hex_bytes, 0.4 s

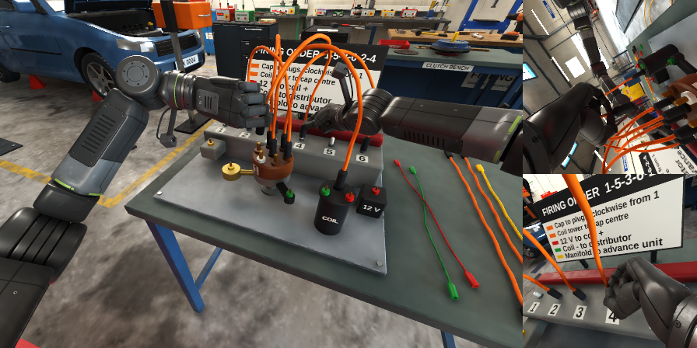R 126 297 585, -71 60 37, 49 5 87, 0, tips 17 40 107, 19 54 109, 6 45 63, -10 43 55, -23 42 50. L 14 177 407, 82 20 54, -55 0 83, 0, tips 18 -36 106, 20 -54 108, 7 -46 62, -10 -43 56, -22 -42 50. Base. Head 0 30. Camera 449, 0 64 77, 100 0 0

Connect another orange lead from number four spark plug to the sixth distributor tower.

7D080582F800800800FFF8008008008008008008008008008008008008008008008008007FA800800800FEE800800800800800800800800800800800800800800800800800800800800
